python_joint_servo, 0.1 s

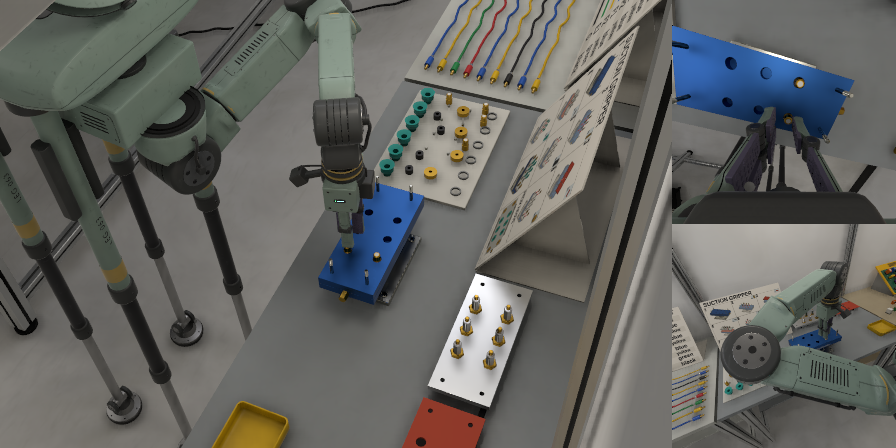R joints -77 111 66 129 59 94 101, 549 29 961, 0 0 -100, 37 -93 0, 21. Torso joints 605. Base. Camera 1073 -720 2029, -39 53 -75, 85 52 -8
arm.servo_j([-1.346, 1.936, 1.158, 2.254, 1.029, 1.635, 1.758])
arm.gripper.move(0.021)
torso.move(0.605)
base.move(0.000, 0.000, 0.000)

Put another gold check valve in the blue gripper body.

arm.servo_j([-1.422, 1.920, 1.134, 2.201, 1.029, 1.690, 1.862])
torso.move(0.606)
